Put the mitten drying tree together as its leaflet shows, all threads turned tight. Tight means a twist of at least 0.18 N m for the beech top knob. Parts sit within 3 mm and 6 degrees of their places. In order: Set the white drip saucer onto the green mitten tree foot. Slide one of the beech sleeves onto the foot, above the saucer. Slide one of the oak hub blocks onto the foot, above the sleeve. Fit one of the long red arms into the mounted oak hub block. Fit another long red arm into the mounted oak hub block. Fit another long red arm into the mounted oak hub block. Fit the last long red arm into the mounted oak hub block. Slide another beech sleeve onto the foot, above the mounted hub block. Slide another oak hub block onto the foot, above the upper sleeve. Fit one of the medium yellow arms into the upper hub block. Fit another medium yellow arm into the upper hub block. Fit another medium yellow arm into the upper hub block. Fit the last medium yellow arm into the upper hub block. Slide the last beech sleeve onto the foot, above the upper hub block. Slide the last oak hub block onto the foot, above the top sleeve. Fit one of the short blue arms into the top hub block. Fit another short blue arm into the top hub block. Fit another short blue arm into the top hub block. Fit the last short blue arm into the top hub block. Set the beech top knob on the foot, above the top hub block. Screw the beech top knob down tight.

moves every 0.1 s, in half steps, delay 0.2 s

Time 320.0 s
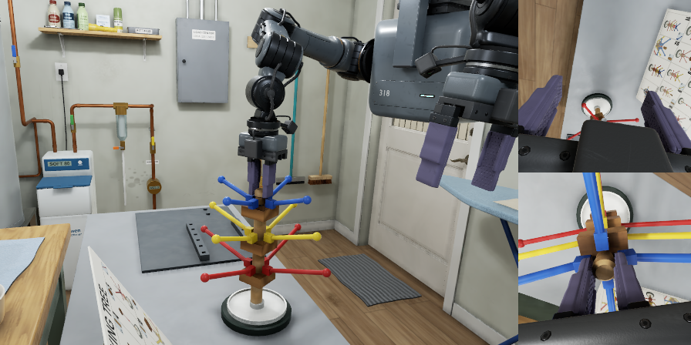C514 R505566452500600500570500428025e510475523 L565534368485599501410486459094e646456390

R502500499500522500500
hold
hold
R502500499500498500510
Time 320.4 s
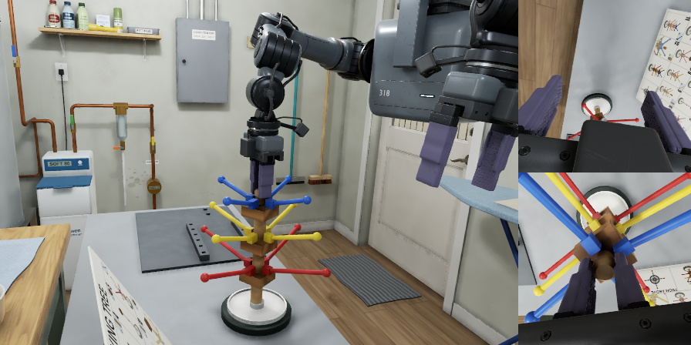C514 R505566452500600500547500412025e510477523 L565534368485599501410486459094e646456390

R502500499500498500509
hold
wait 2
R498500501500500500500
R498500501500492500500
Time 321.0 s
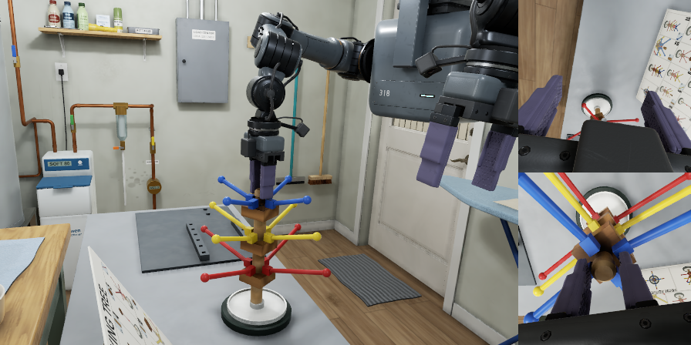C514 R506566452500600500547500412034e510477523 L565534368485599501410486459094e646456390

R500502500500454500500
R500502500500414500500e508476494
R500500500500394500500
R500498500500390500500
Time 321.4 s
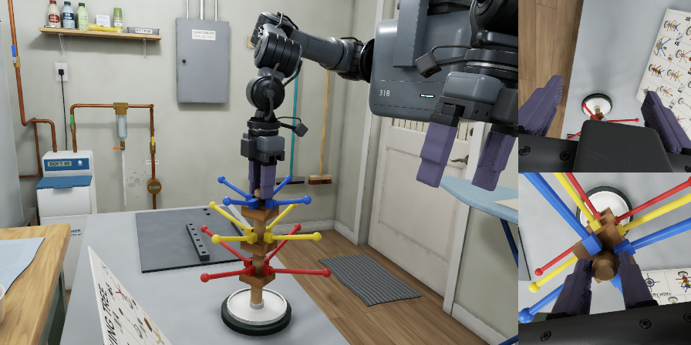C514 R506567452500600500567500426034e511474522 L565534368485599501410486459094e646456390

R500500500500392500500
R500500500500392500500e515468494
R500500500500392500500
R500500500500390500500
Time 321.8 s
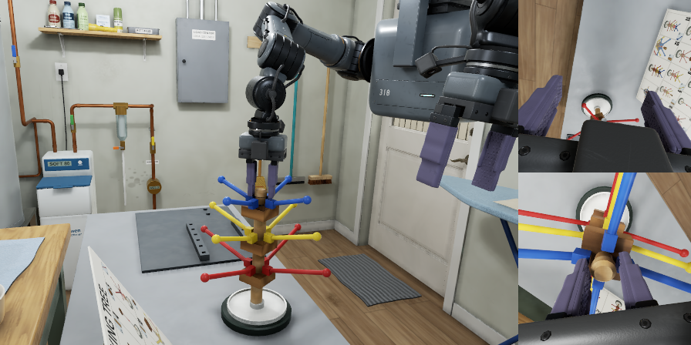C514 R506567452500600500600500499034e513468521 L565534368485599501410486459094e646456390

R498500501500390500500
R500498500500392500500e507488497
R500500500500392500500e502496499
R500500500500392500500e501496502
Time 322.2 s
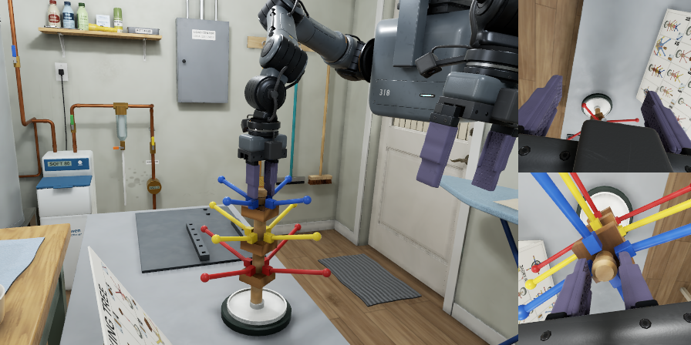C514 R505567452500600500568500574034e516463520 L565534368485599501410486459094e646456390

R500500500500390500500e500500500
R500500500500390500500e500500500
R500500500500392500500e501498502
R500500500500392500500e501498502
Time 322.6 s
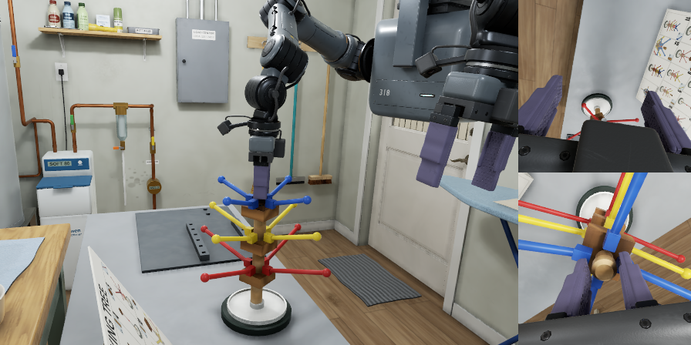C514 R506567452500600500481500598034e516463520 L565534368485599501410486459094e646456390

R500500500500390500500e498502501
R499500498500390500500e498502501
R500500500500392500500e500500500
R500500500500392500500e500498500
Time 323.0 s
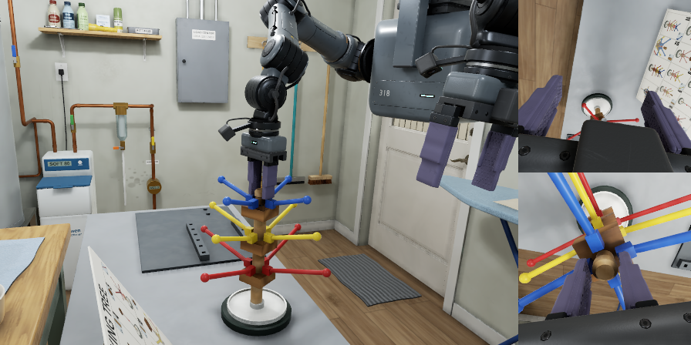C514 R506566452500600500420500560034e516463520 L565534368485599501410486459094e646456390

R500500500500390500500e500498500
R500500500500390500500e500500500
R500500500500390500500e498504501
R498500501500392500500e500500500
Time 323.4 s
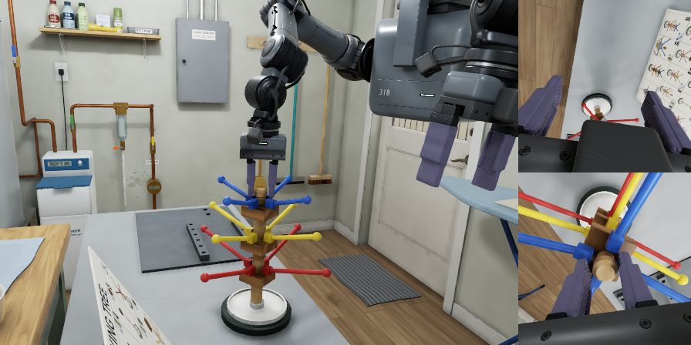C514 R506567452500600500404500472034e516463520 L565535368485599501410486459094e646456390

R500500500500392500500e502498499
R500500500500390500500e501500497
R500500500500390500500
R500500500500400500466
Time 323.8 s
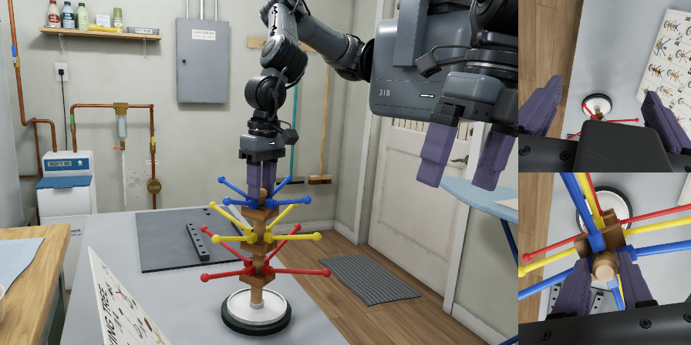C514 R506566452500600500447500415034e516463520 L565534368485599501410486459094e646456390

R500500500502438499500
R500500500502478499500
hold
hold
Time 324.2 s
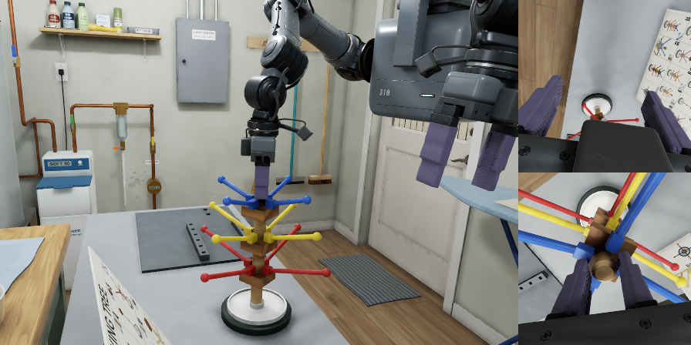C514 R505567452500600501504501400034e519460519 L565534368485599501410486459094e646456390

hold
R500500500500508500500
R500500500498546501500
R500500500498588501500
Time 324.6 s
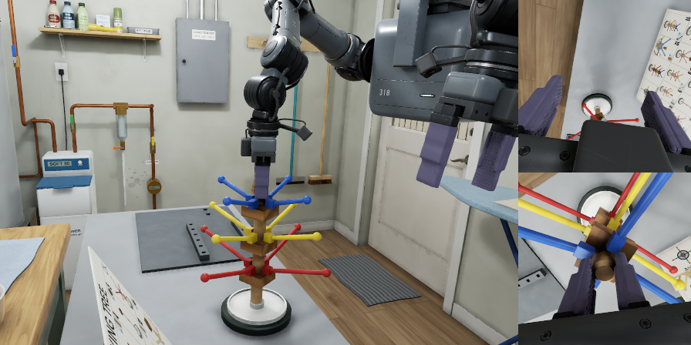C514 R505567452500600501503501400025e519460519 L565534368485599501410486459094e646456390

R502500499500606500500
R502500499500608500500
R500500500499608498500
R500500500499608498500
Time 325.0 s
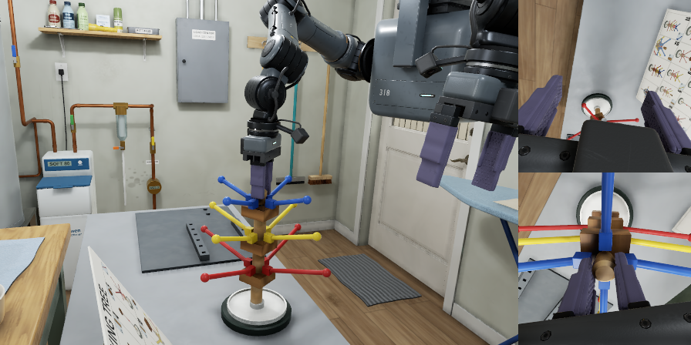C514 R505567452500600500442500419025e515466520 L565534368485599501410486459094e646456390

R500500500500610500500
R502500499500610500500
R502500499500608500500
R500500500500608500500e493514505
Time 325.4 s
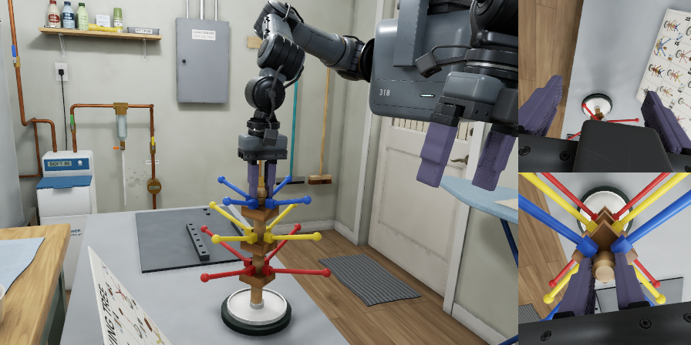C514 R505567452500600500401500488025e511472522 L565534368485599501410486459094e646456390

R500500500500610500500e499500503
R502500499500610500500e500500500
R502500499500610500500e500498500
R502500499500608500500e500500500
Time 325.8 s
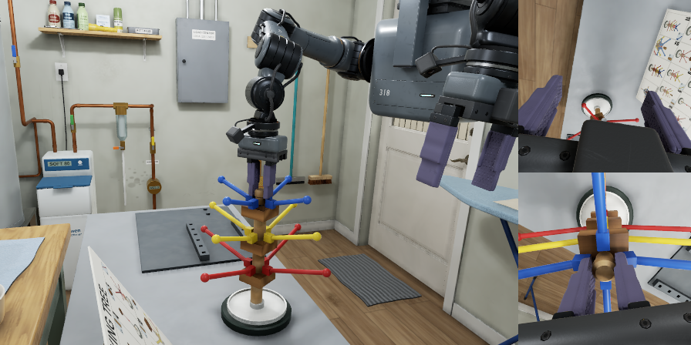C514 R505567452500600500432500573025e510474522 L565534368485599501410486459094e646456390

R502500499500608500500e500502500
R502500499500610500500e502498499
R502500499500608500500e501502497
R502500499500608500500e500500500
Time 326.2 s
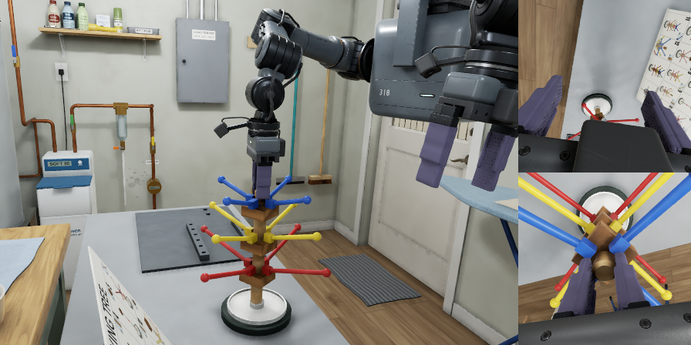C514 R505567452500600500497500600025e510474523 L565534368485599501410486459094e646456390

R502500499500610500500e500500500
R502500499500610500500e501502497
R502500499500610500500e502496499
R502500499500610500500e502496499
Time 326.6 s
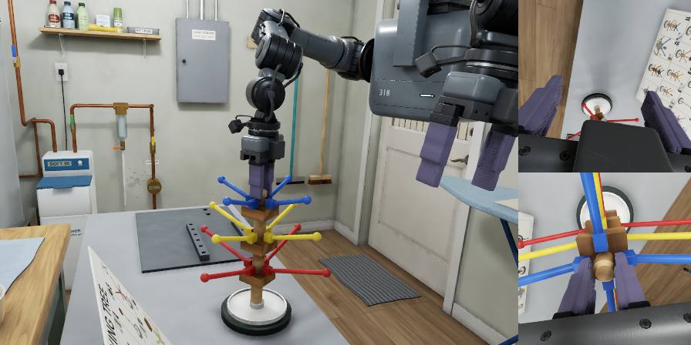C514 R505567452500600500572500569025e510475523 L565534368485599501410486459094e646456390

R502500499500608500500e500502500
R502500499500608500500e500502500
R502500499500610500500e502496499
R502500499500610500500e500502500
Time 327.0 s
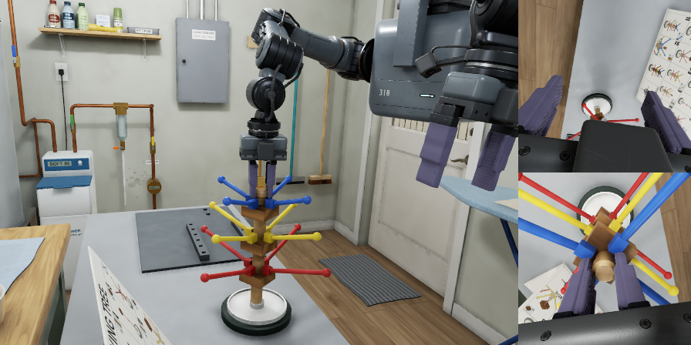C514 R505567452500600500599500483025e511474522 L565534368485599501410486459094e646456390

R502500499500610500500
R502500499500602500500
R500500500499562498500
R500500500499522498500
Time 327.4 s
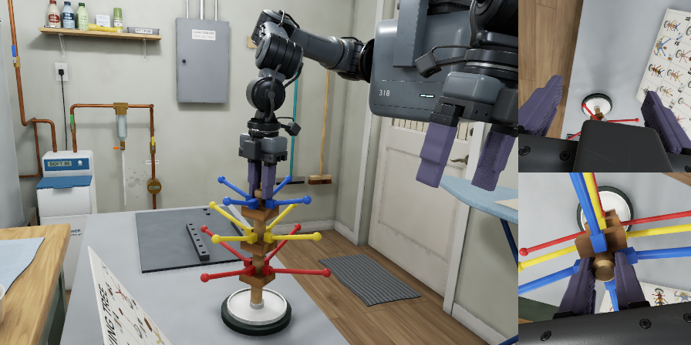C514 R505567452500600500562501422025e510477523 L565534368485599501410486459094e646456390

R502500499500504500500
Re502492499
hold
hold
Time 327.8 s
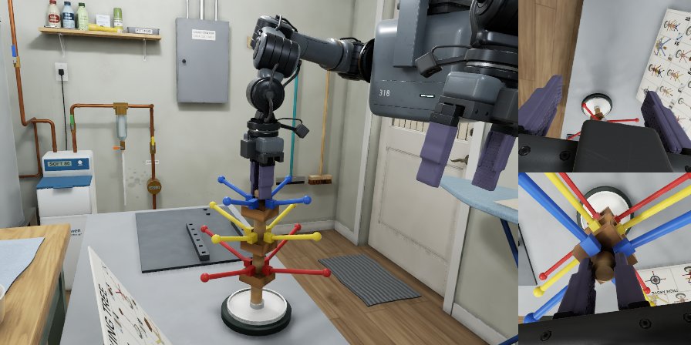C514 R505567452500600500547500412025e510478523 L565534368485599501410486459094e646456390

R500500500500500500510
R500500500500500500509
hold
hold
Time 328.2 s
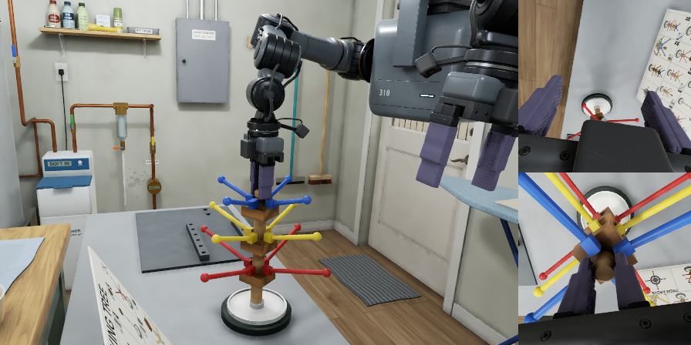C514 R505567452500600501547501412026e510477522 L565534368485599501410486459094e646456390

R500500500500492500500
R500498500500454500500
R500498500500412500500
R500498500500394500500
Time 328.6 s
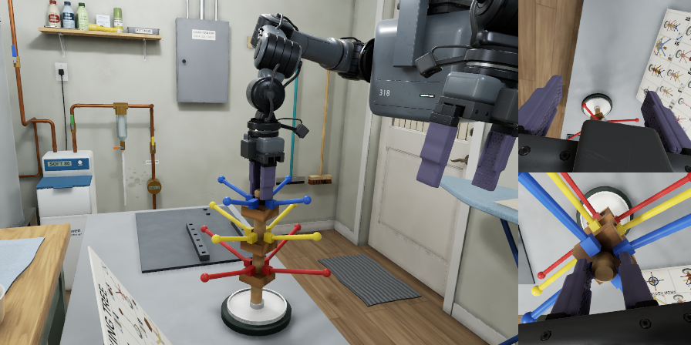C514 R505567452500600500567500426034e510476522 L565534368485599501410486459094e646456390

R500500500500392500500e511468495
R500500500500390500500
R500500500500390500500
R500500500500392500500
